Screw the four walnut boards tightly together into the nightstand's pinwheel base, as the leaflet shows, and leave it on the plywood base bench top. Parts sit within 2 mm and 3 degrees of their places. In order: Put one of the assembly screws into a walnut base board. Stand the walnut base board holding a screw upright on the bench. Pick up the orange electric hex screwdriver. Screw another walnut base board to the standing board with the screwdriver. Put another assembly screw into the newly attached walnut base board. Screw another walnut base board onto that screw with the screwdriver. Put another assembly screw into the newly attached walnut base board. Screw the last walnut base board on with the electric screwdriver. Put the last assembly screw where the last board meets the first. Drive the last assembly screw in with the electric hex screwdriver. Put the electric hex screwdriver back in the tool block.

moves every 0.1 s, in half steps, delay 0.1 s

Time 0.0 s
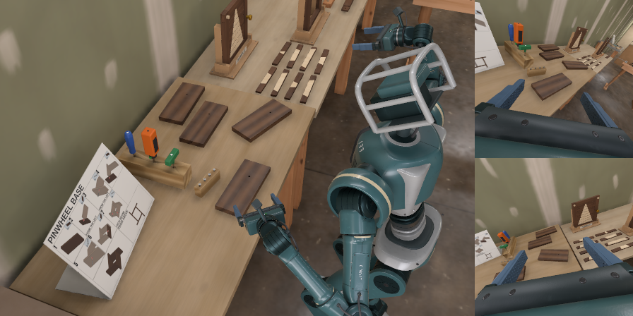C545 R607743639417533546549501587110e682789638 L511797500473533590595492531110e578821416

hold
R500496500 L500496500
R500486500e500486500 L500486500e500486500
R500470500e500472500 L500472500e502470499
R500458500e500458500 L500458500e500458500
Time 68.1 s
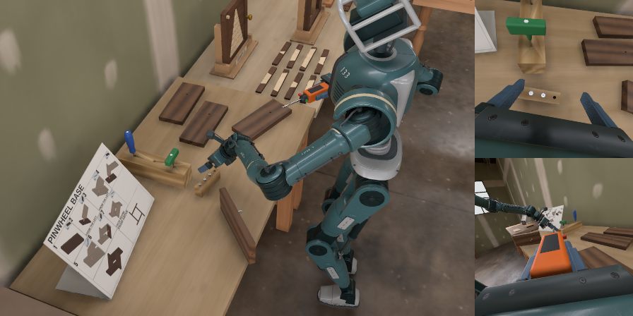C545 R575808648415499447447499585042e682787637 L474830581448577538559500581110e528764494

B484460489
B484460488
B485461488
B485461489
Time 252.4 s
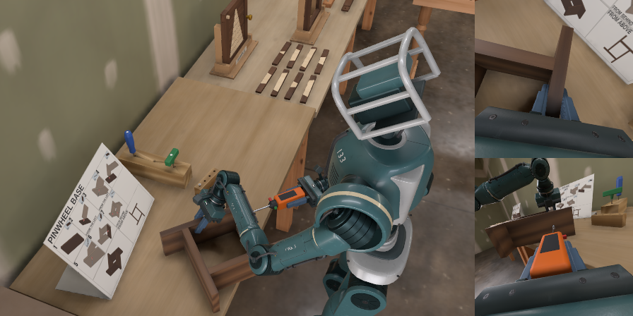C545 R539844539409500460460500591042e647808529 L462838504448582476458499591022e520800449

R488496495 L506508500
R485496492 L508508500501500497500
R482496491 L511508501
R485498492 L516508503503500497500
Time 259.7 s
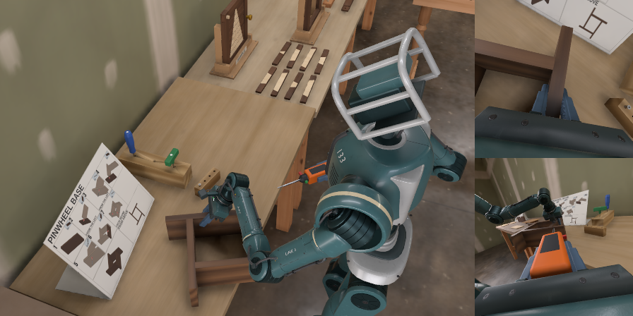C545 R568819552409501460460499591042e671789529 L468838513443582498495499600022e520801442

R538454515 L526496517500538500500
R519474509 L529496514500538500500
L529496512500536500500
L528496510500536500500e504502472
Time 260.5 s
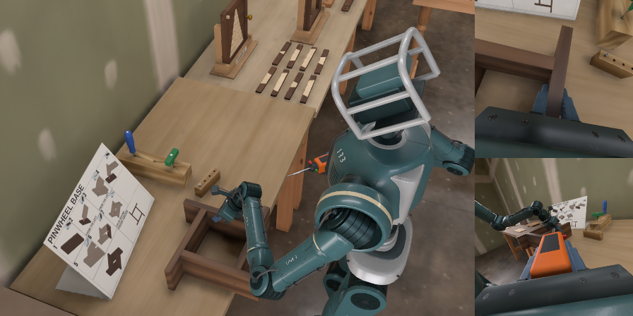C545 R573813555409500459459500591042e674784529 L480838517449582525544499590022e520801430

L532496501500538500500
L535496497502538499500
L536496495502536499500
L537496492503534501500
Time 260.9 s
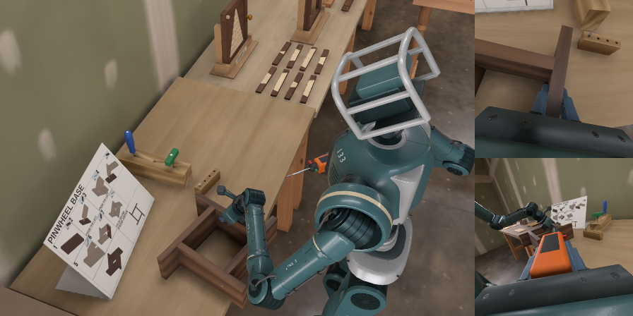C545 R573813555409500459459500591042e674784529 L487838517457582537565500576022e519799422

L537496491503536501500
L534494487503538501500
L533494485503538501500
L531494486503534501500
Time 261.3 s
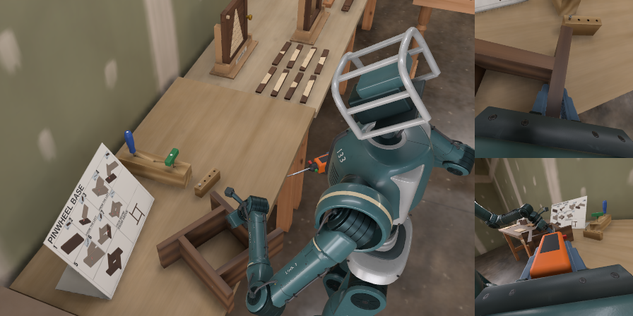C545 R573813555409500459459500591042e674784529 L494838514466583545580500560022e518797416

L531494486503532501500
L526494488503528501500e499486469
L518494490503522501500
L509494495
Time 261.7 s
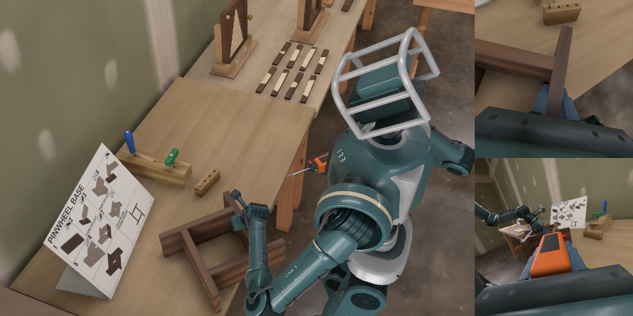C545 R573813555409500459459500591042e674784529 L500838511476583551590500543022e517793409

L504494499503506501500
hold
hold
L500498500500500500500
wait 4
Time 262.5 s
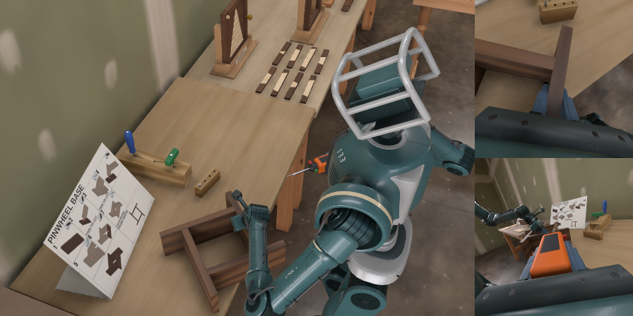C545 R573813555409500459459500591042e674784529 L500838511477583551591500541022e517793408

hold
hold
hold
L500500500500500500510
L500500500500500500508
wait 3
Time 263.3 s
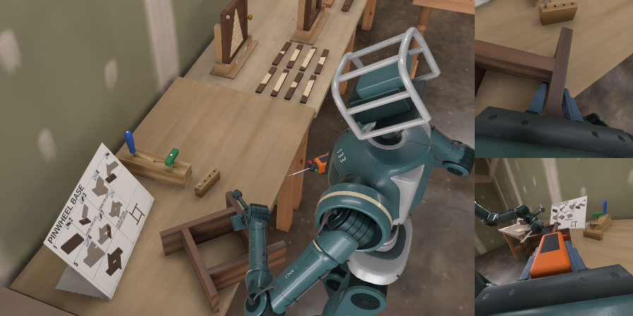C545 R573813555409500459459500591042e674784529 L500838511477583552591500541030e517793408

hold
L502498499
L501484497502504499500
L503466495
L501446491
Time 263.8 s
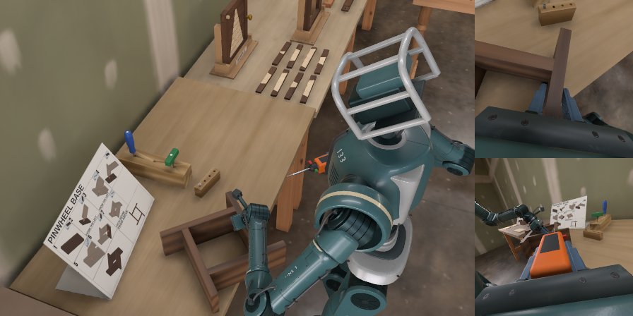C545 R573813555409500459459500591042e674784529 L500836511478582552592499539030e516792408

L500430494
L488418508501496502500
L474414529501488502500
L457420549503482501500
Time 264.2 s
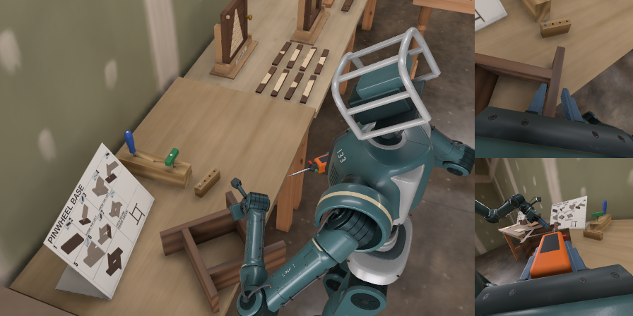C545 R573813554409500459459500591042e674784529 L499821511476582553591500541030e512787407

L443440564503476501500
L435476575503472503500e485508591
L434512577503472503500
L444546568503474503500
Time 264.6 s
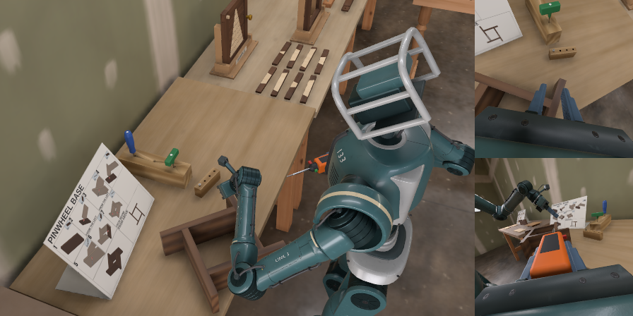C545 R573813555409500460460500591042e674784529 L485812527465580548581500559030e506787428

L452562555503478503500
L466562538503486503500
L478552524503490501500
L491532511
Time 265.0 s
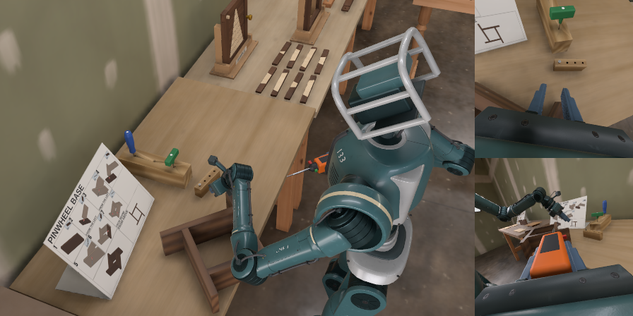C545 R573813555409500460460500591042e674784529 L477824536458579545573500568030e509790438

hold
hold
hold
B501499500
B508494498
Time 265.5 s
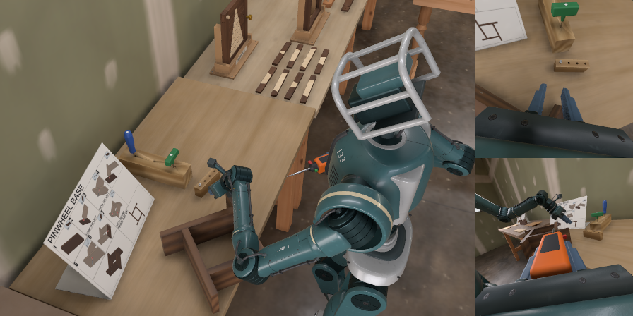C545 R573813555409500459459500591042e674784529 L477825537458579545573499569030e509791438

B519486496
B530478494
L497504505498500501500 B536473493
B536473492
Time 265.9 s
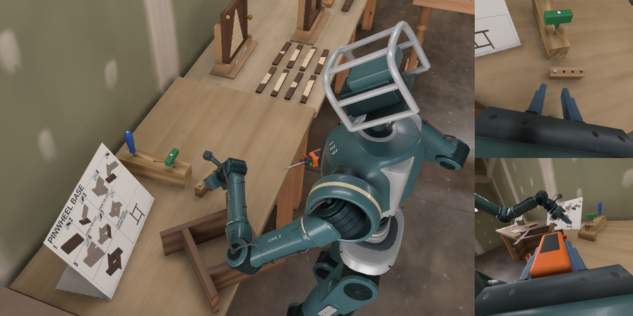C545 R567813567408501461461500592042e668784540 L471825550458579546574500568030e502791451

B530478493
B519487496
hold
hold
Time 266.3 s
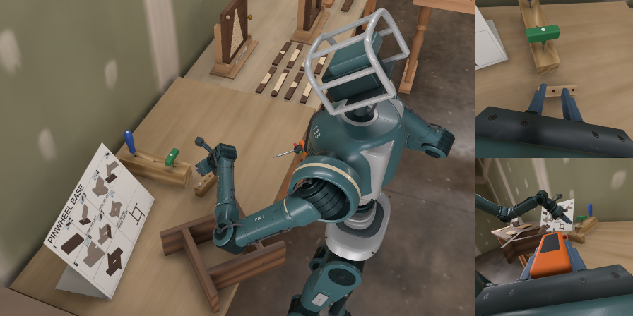C545 R562813577407500462462500593042e663784548 L466825562459579546575500567030e496791462

hold
hold
hold
hold
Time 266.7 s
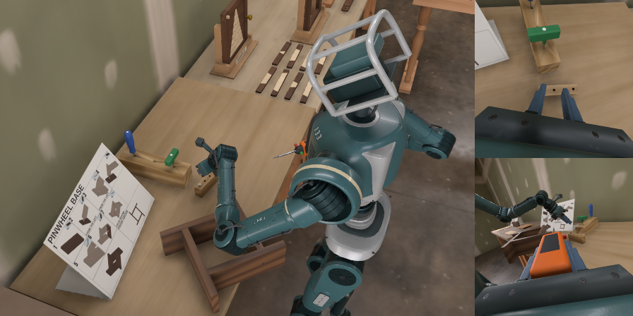C545 R563813576407500462462500593042e663784548 L466825561459579546575500567030e496791461

hold
L487514500
L475530500
L470536497
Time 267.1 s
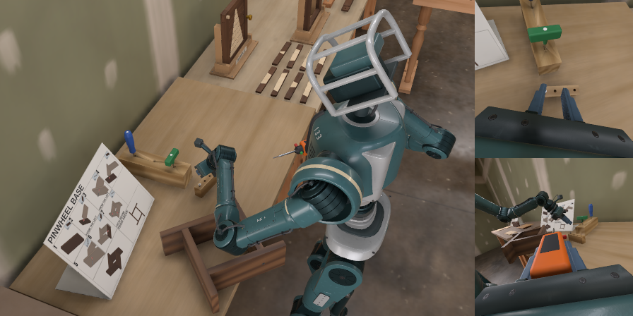C545 R563813576407500462462500593042e663784548 L463828561459579546575500567030e496791461

L474532498
L483520499
L494508500
L500500500
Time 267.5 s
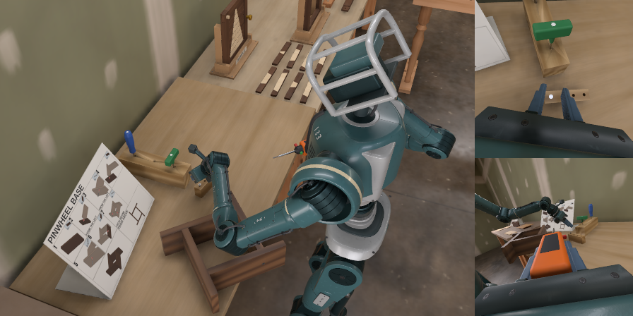C545 R563813576407500462462500593042e663784548 L460832561459579546575500566030e496791462

hold
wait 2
L502516499500500500490
L503532497
L505538496
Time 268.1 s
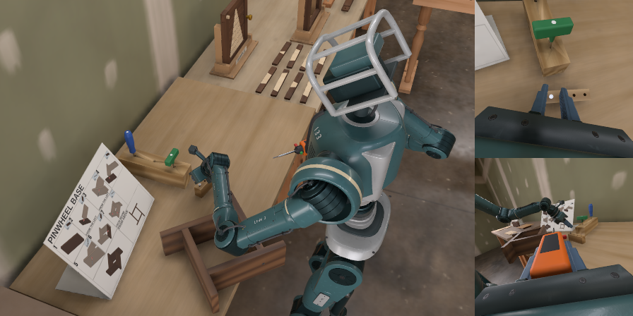C545 R563813576407500462462500593042e663784548 L460836560459579546575500566020e497792461

L503534497
L502524499
L500518500
L500516500
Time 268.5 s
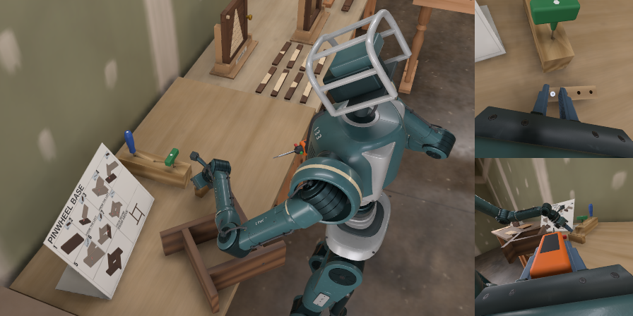C545 R563813576407500462462500593042e663784548 L460841560459579546575500567020e498794461

L500514500
L500508500
hold
hold
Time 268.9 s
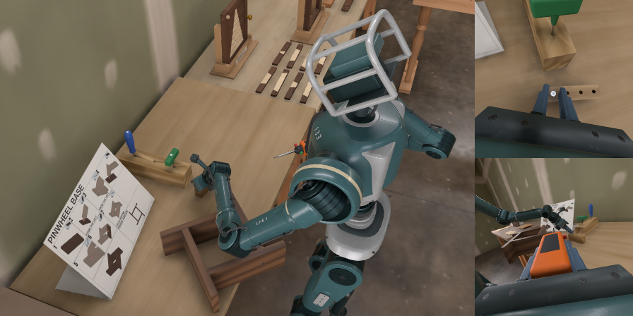C545 R563813576407500462462500593042e663784548 L460843560459579546575500566020e499794462

L500500500500500500480
hold
hold
hold
hold
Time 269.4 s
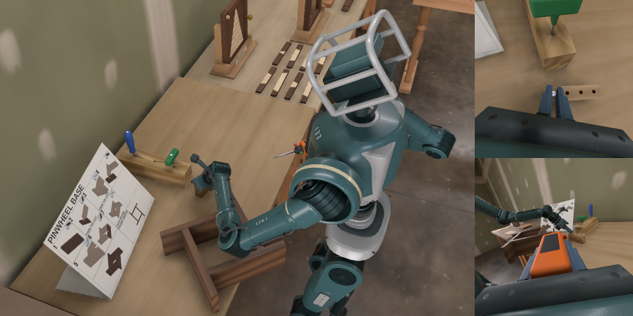C545 R563813576407500462462500593042e663784548 L460843560459579546575500566008e499794462

hold
L500488500
L499472498
L499454498
L501446497498502501500
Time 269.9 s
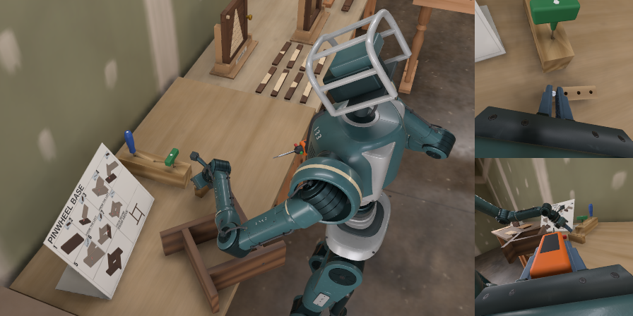C545 R563813576407500462462500593042e663784548 L460840560459579546575500566008e498794461

L503442491493506504500
L504448480486510509500
L507462470478514511500e482480491
L511474463473518515500
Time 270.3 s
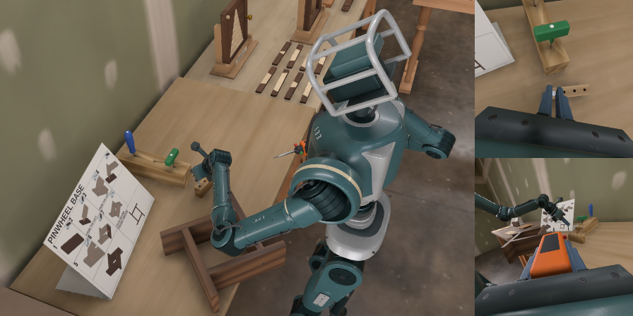C545 R563813576407500462462500593042e663784548 L462827556458581541579510561008e493788459

L513480460471520515500
L511480461471520515500
L511482463471520515500
L511484463474518517500
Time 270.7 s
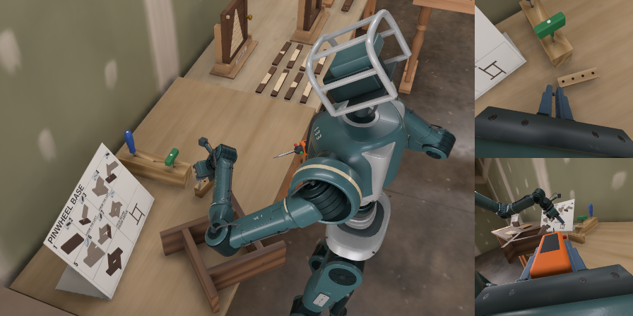C545 R563813576407500462462500593042e663784548 L464823549454583532584529547008e490785457

L511484463474518517500
L509486462471520515500
L511488461471520515500
L511488463471520515500e485472492
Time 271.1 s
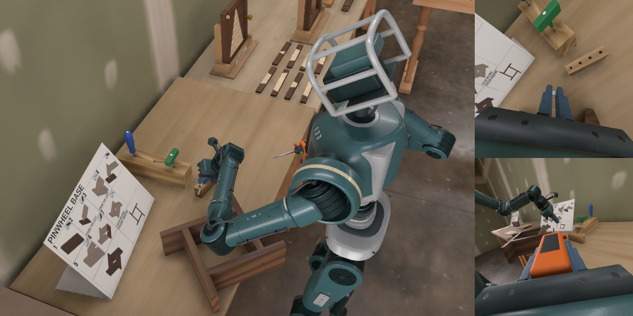C545 R563813576407500462462500593042e663784548 L466820541448582522584546527008e487780455

L511488461471518515500e479460494
L509490463473518515500e476452497
L509492463473520515500e479452498
L511492461471520515500e482454502
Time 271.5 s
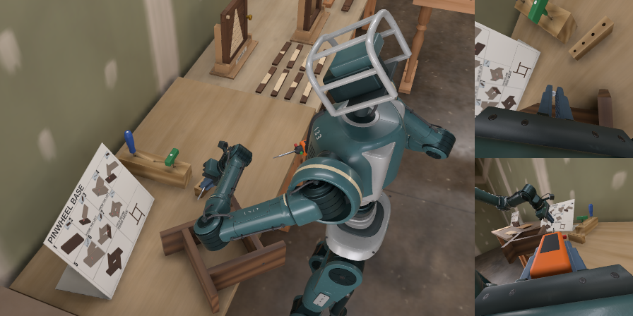C545 R563813576407500462462500593042e663784548 L469818533441580513581559505008e483772454

L511492461471520515500e483452505
L511494463471518515500e483452507
L509496463473518515500e487454511
L509498463473520515500e490456514
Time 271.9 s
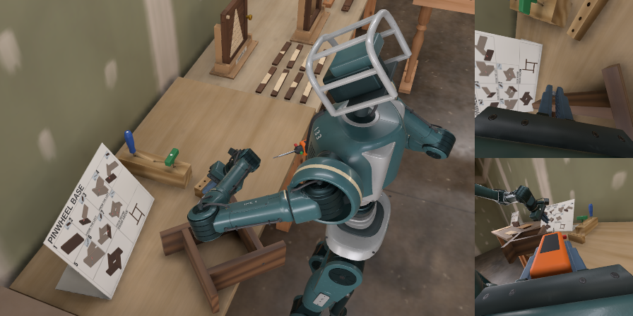C545 R563813576407500462462500593042e663784548 L471816524432574505571567478008e479760455

L511498463471520515500e490456516
L511498463472518517500e492458521
L509500463472518517500e493458525
L509502463473520515500e496458528
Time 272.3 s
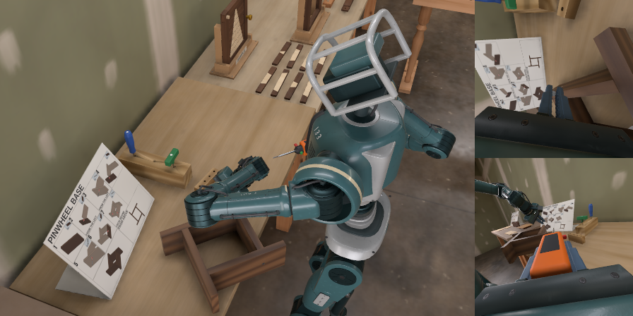C545 R563813576407500462462500593042e663784548 L473816517425567501560568458008e478753457

L509502463473520515500e497458530
L512502465471518515500e500464540
L510504465471518515500e504468545
L509508468475516514500e507474548
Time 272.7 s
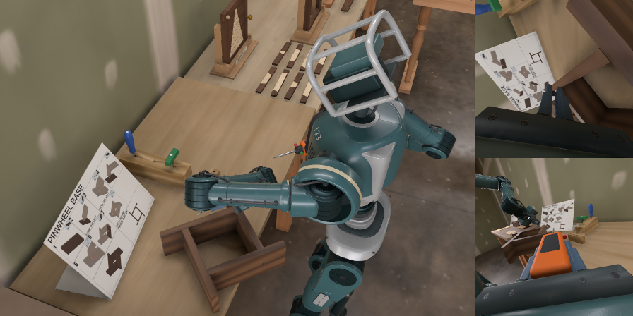C545 R563813576407500462462500593042e663784548 L476817509418557500543562434008e477743466

L509508474480514510500e507480544
L506506479484510509500e504488532
L503502489491506505500e502498514
hold
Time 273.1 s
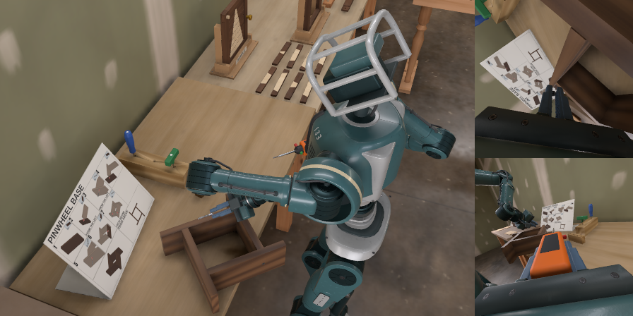C545 R563813576407500462462500593042e663784548 L477818505414551500533556425008e478740473

hold
hold
B499499500
B496494500
B493487500
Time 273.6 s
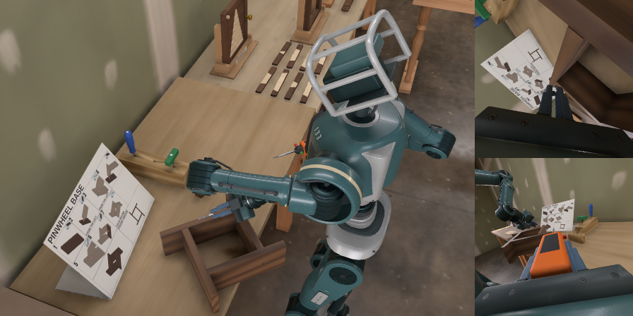C545 R563813576407501462462500593042e664784548 L478818505414551500533556424008e479740473

B490480501
B487475501
B484470501
B483467501
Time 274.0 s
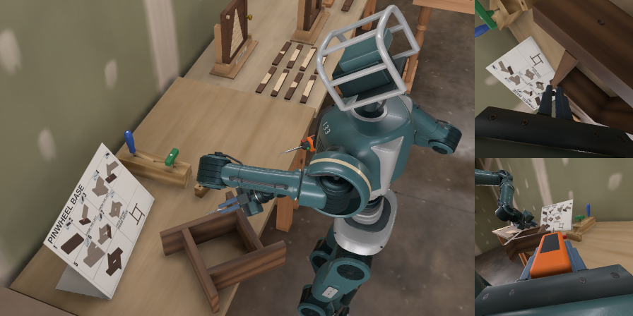C545 R570813582408501462462500592042e669784553 L485818511414551500533556424008e485740478

B482465501
B482465501
B482466501
L502500499 B484469502
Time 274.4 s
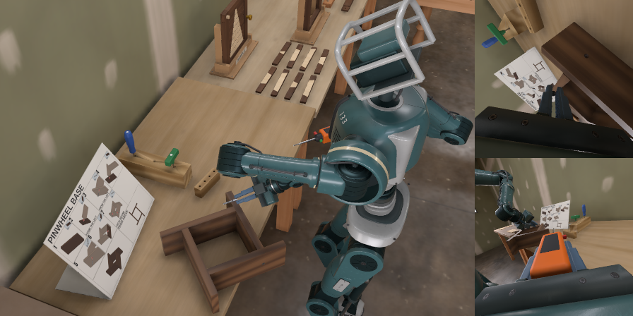C545 R585813594408500462462500592042e685784566 L500818523414551500533556424008e501741490

B486473501
B489478501
B492484500
B495491500
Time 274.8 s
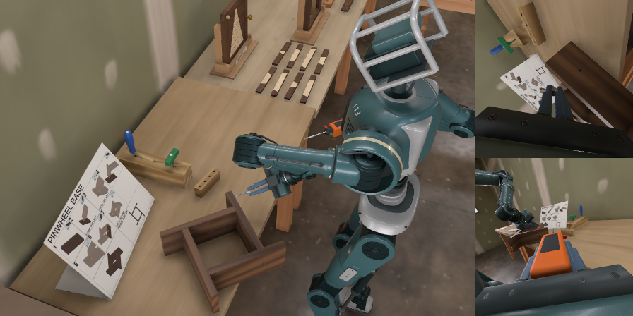C545 R593813601408500461461500592042e693784574 L508818529414551500534556424008e510741497

hold
hold
hold
hold
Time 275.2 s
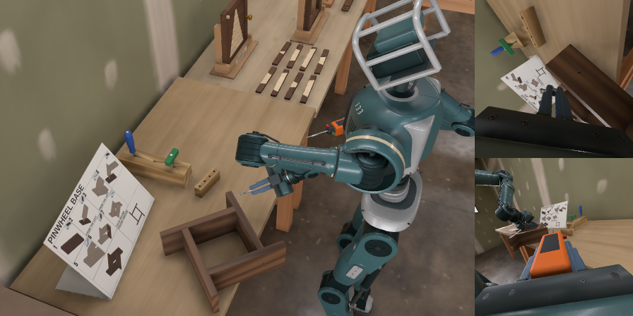C545 R594813601408501461461500592042e694784574 L509818530414551500534556424008e511741498

hold
L509516501
L516534503
L525552505
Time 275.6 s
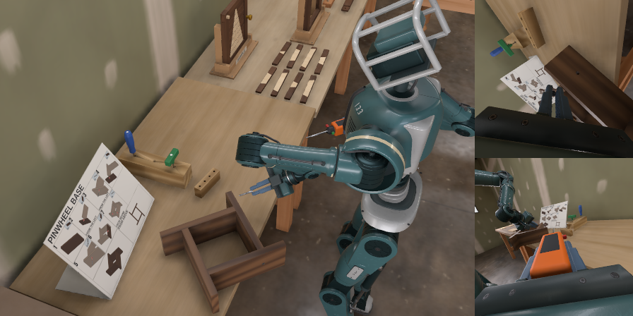C545 R594813601408500461461500592042e694784574 L510820530414551500534556424008e511742498

L529564506
L533574506
L533578506
L528570504
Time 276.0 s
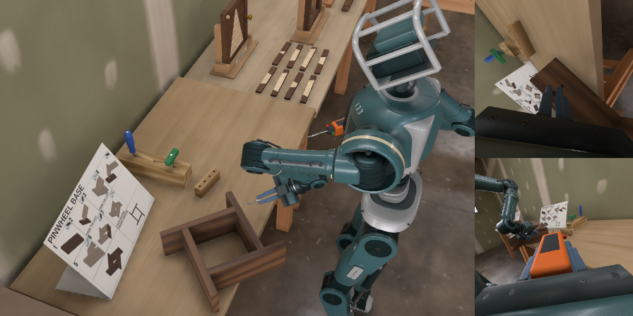C545 R594813601408501461461500592042e694784574 L517836531414551499534556424008e515759506

L515558500
L491532490
L474512485
L476500491e490492480
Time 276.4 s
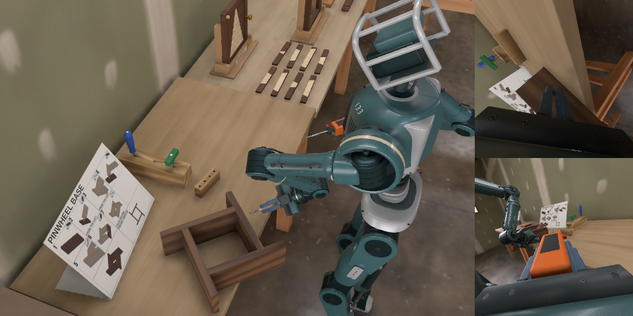C545 R594813602408500461461500592042e694784574 L517844530414551500533556424008e517764507

hold
hold
hold
hold
hold
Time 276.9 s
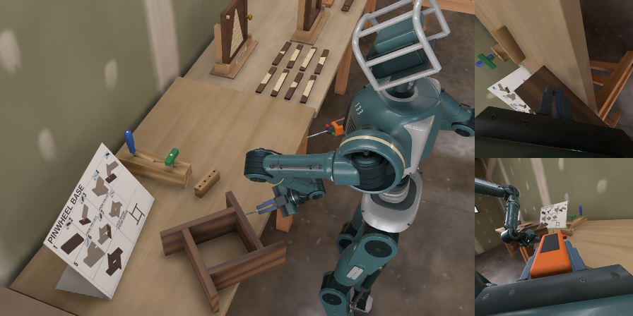C545 R594813602408500461461500592042e694784574 L515844530414551500534556424008e516763505

L492498494500498500509
L484498490
L482498491500498500500
L487500493500498500509e495498485
L490500495e495500485
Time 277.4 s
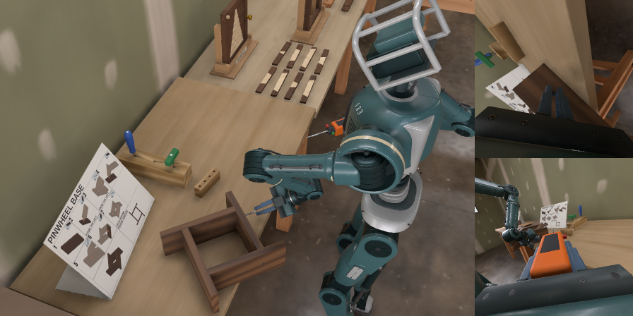C545 R594813601408500461461500592042e694784574 L512844528414551499535556425009e515762502

L492500494500500500500e496500489
L491500497e497498490
L491500497
L493500498
